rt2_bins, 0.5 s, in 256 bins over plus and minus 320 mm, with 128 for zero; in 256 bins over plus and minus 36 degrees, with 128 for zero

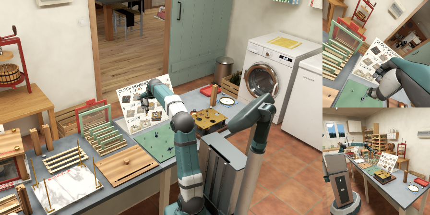R -37 -607 253, 0 0 -100, -18 -98 0, 32, tips 15 23 124, 21 70 125, 4 70 125. Base. Camera 656 694 1186, -44 -72 -53, -86 51 3

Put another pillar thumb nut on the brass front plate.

0 128 128 128 128 128 128 171 128 128 128 128 128 128 128 128 128 192 127 122
